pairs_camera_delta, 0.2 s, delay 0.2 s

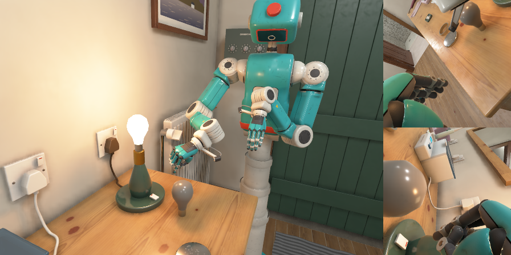R -48 125 640, -50 84 22, -59 -15 -80, 0, tips 14 29 53, 11 32 82, 4 29 50, -7 26 44, -15 26 39. L 195 52 718, -3 95 30, 40 -26 88, 63, tips 10 8 81, 14 -69 82, 3 -70 83, -8 -70 80, -19 -69 68. Camera 420, 3 -95 -30

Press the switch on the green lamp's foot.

R: position x=+29 y=-24 z=-3 rotation rx=+0.1 ry=+0.0 rz=+0.0 thumb thumb_x=+1 thumb_y=+1 thumb_z=+0 index index_x=+0 index_y=+1 index_z=+1 middle middle_x=+0 middle_y=+0 middle_z=+0 ring ring_x=+0 ring_y=+0 ring_z=+1 little little_x=+0 little_y=+0 little_z=+0 | L: position x=+0 y=+0 z=+0
